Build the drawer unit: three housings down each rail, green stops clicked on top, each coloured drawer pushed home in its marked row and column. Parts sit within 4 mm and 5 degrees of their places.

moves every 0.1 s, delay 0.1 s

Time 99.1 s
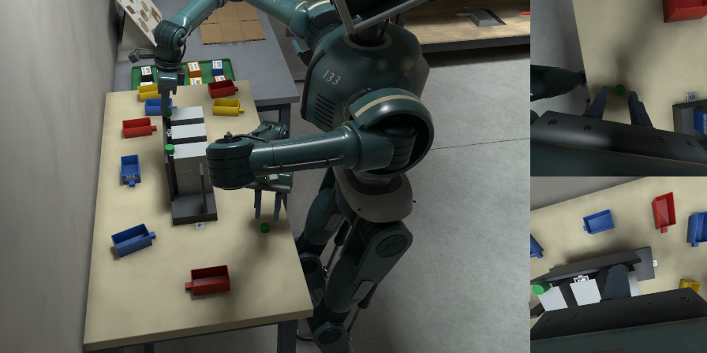C541 R428702548482598498483499599000e477641612 L497737479494594466402500518036e481653432

R500495499500500500534
hold
hold
hold
hold
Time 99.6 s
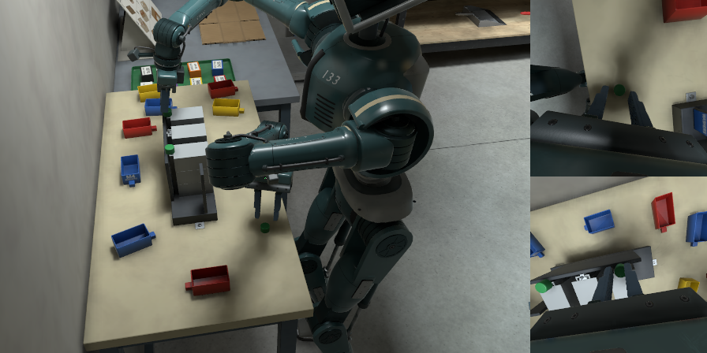C541 R428701547482598498484499599030e477641612 L497737479494594466402500518036e481653433

hold
R500501501
R502505501
R505510501
R505511501
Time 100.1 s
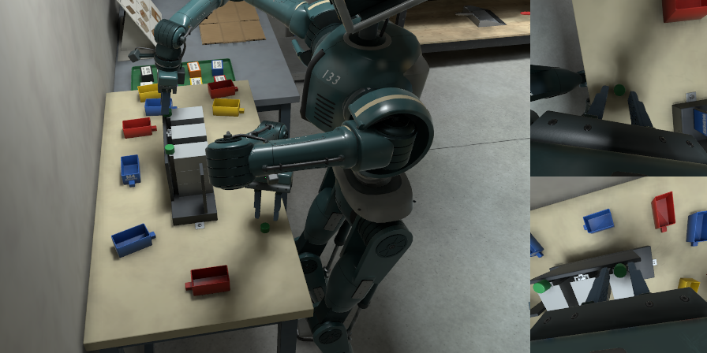C541 R429703548482598498483499599034e478641613 L497737479494594466402500518036e481653433

R503509501499500500476
R501505500
R500502500500500500500
hold
hold
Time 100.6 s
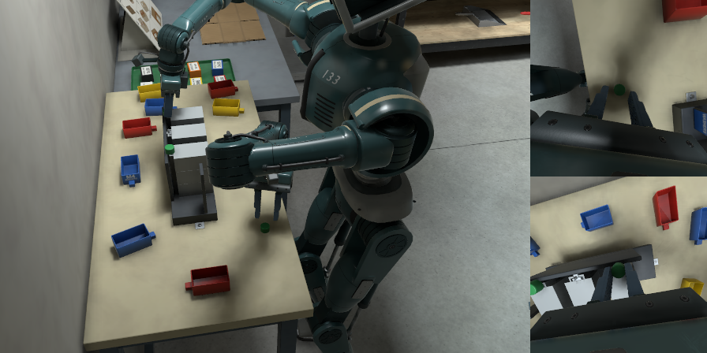C541 R430705548482598497484500599023e478642613 L497737479494594466402500518036e481653433

hold
R500499499
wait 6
L499503499e500499503
Re500496499 L498507499
L497510499
L498512499
L500513499
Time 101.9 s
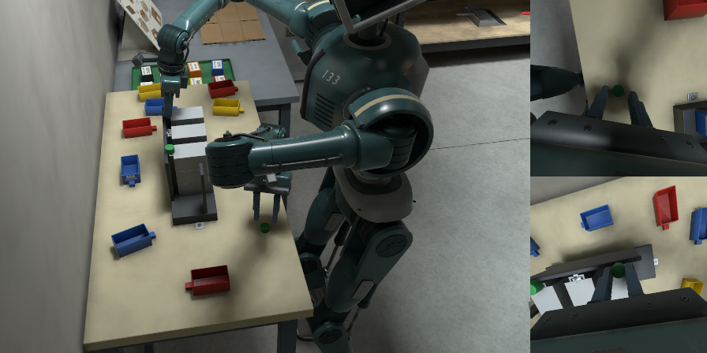C541 R430705548482598497484500599023e478641613 L496740479494594466402500518036e480654433

L500513500
L500509500
R500500499 L500506500
hold
hold
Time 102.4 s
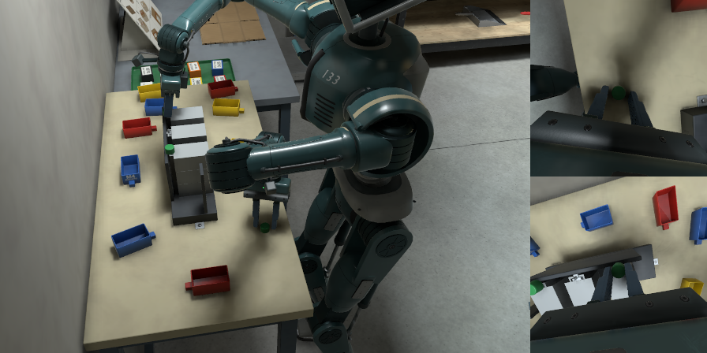C541 R430705548482598497484500599023e478642613 L496745479494594466402500518036e480657434

hold
R500500499500500500513 L500500499500500500476
hold
hold
hold
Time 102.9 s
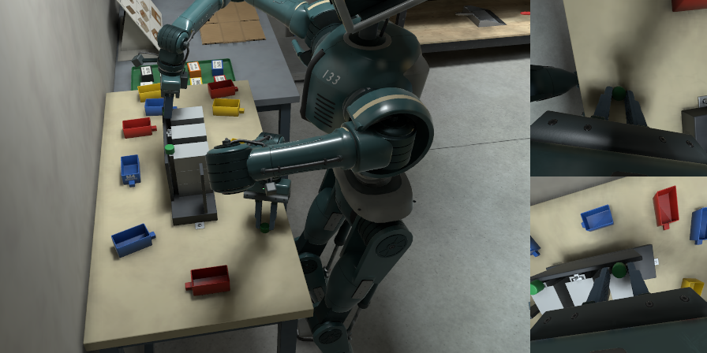C541 R430705548482598497484500599036e478641613 L496745478494594466402500518023e480657434

hold
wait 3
R500496500 L500495501
R500490501 L500487501
R502476506 L500471500500501500500
R504467514500500501500 L499456500500504500500
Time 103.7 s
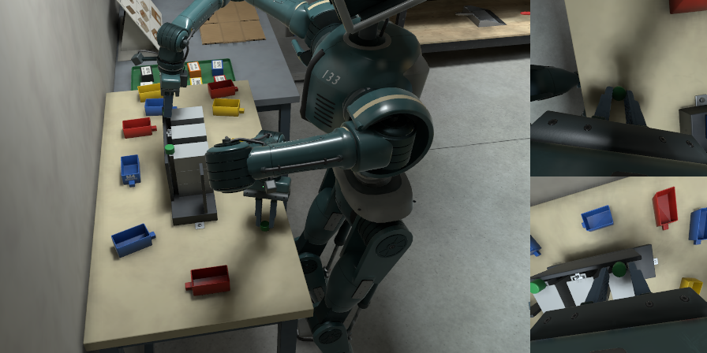C541 R430702548482598497484500599036e479640614 L496741479494594466402500518023e480653433

R509470530 L495443503500511500500
R514483545500500501500 L491439507500517500500
R515495553499500502500 L483440513499521500500
R515504554499500502500 L476444518499523500500
R516509553500500502500 L466452525500524500500
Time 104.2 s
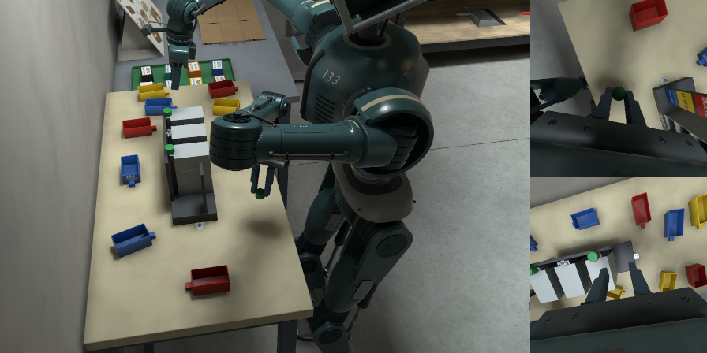C541 R437693572479598496484500599036e498645630 L489708483484594470412500548023e484633430

R516511551501500502500 L458463531500524500500e503481513
R514512547500499502500 L452476537500524501500
R512511542 L450486540500524501500
R510509533500500501500 L448494542500525501500
R506506523 L447500541501525501500
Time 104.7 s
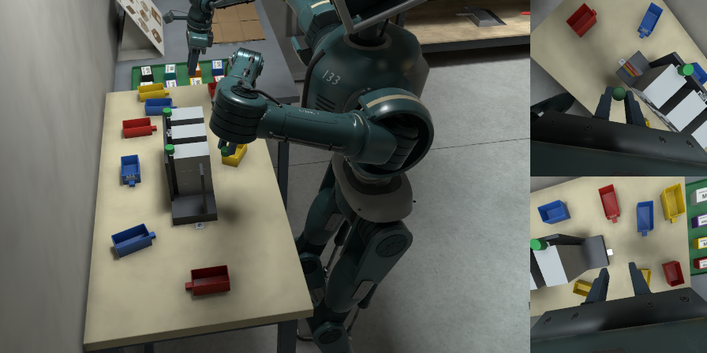C541 R444698593476597495483500598036e519655639 L468696501473594479438500578023e483630440

R503505512500500501500 L447503541501525501500
R501504504 L449505541500524501500e495512531
L451505539500521501500e496513533
L457506534501517501500e497514531
L468508525501511501500
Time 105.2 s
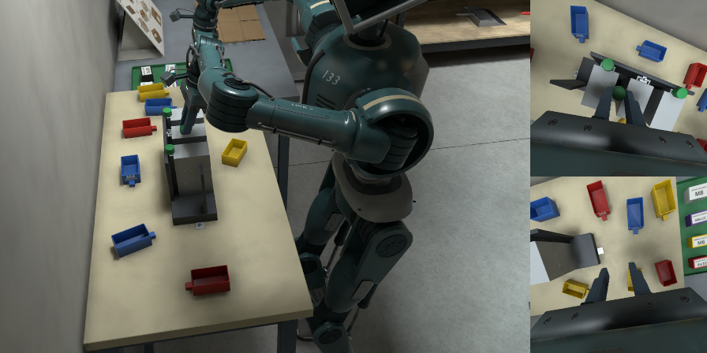C541 R446700598475597495483500598036e523656640 L442697522467594491475500597023e481637457

L479509516500505501500
L490508508500502501500
L496506503
hold
hold
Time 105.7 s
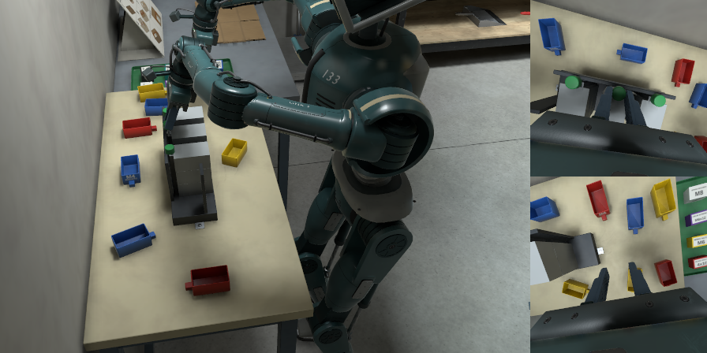C541 R446700598475597495483500598036e523656640 L434701528466594495483499598023e480641462

hold
L501502500
L501505500
L501506500
L500505500
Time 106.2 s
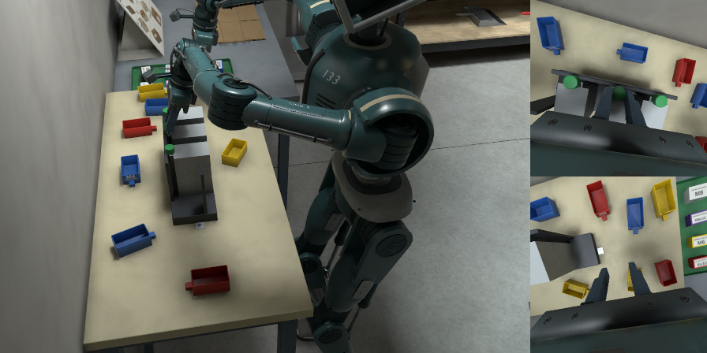C541 R446700598475597495483500598036e523656640 L434702528465594494482499598023e480641462

L501505500
L501506501
L501506501
L501506501
L501507500
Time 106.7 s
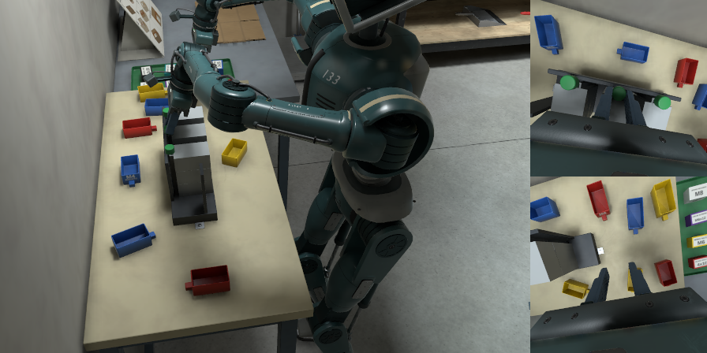C541 R446700598475597495483500598036e523656640 L434704528465593494482499598023e480642462

L501508500
hold
hold
R499500501 L501507501501500498512
hold
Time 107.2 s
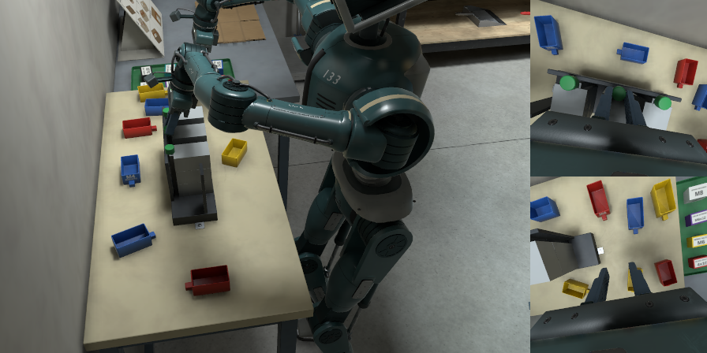C541 R446700598475597495483500598036e523656640 L434705528466594495482499598032e480643462

hold
hold
L500498499
L500493499
L498488499501500495500
L495488499502500486500
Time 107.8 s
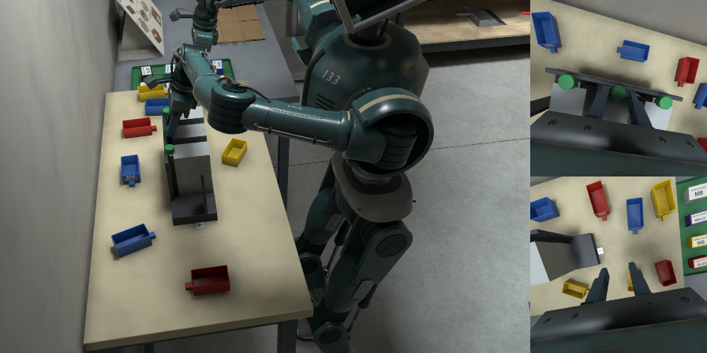C541 R446700598475597495483500598036e523656640 L434703528468595496482499598035e480643462

L494492500502500484466
L497497500
L500499500501501498500
hold
hold
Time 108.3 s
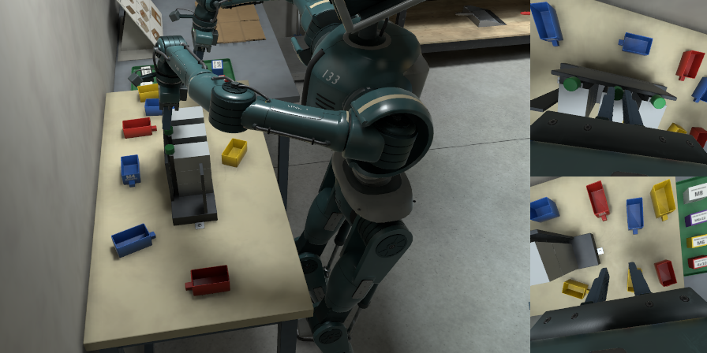C541 R446700598475597495483500598036e523656640 L433701528483598498483499599007e480645464

hold
L500502500
L500505500
L500508500
L500509500
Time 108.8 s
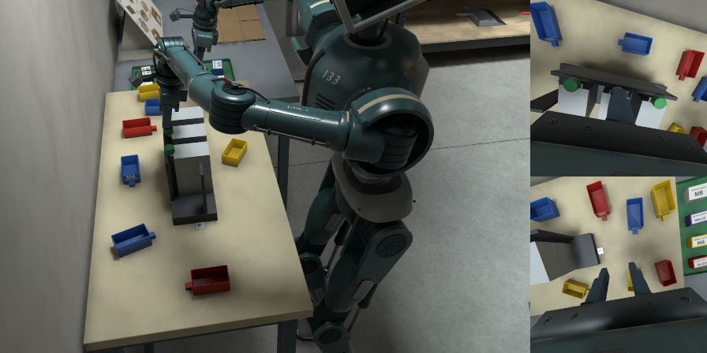C541 R446700598475597495483500598036e523656640 L433702528482598498483499599000e480645464

L500513500
L500516500
L500519500
L500521500
L500522500
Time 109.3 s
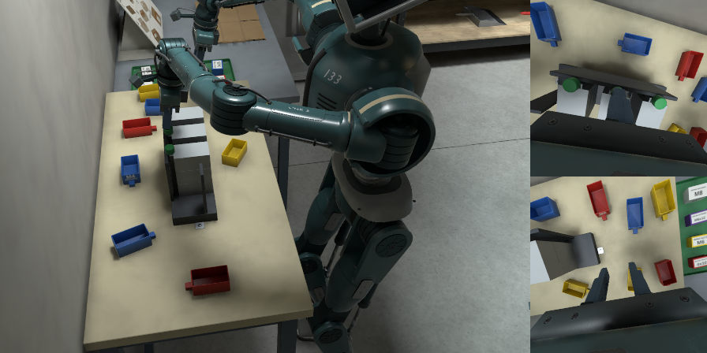C541 R446700598474597496483500598036e523655640 L433702528481598499483498599000e480646464

L500523500
L500520500
L500514500e500502502
L500509500
L500503500
L500499500
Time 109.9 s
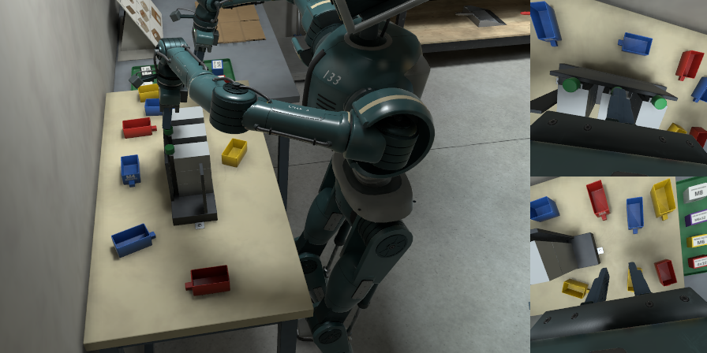C541 R446700598475597495483500598036e523656640 L433702528482598498483498599000e480645464

L500497500
L500497500500500500534
L500498500
hold
hold
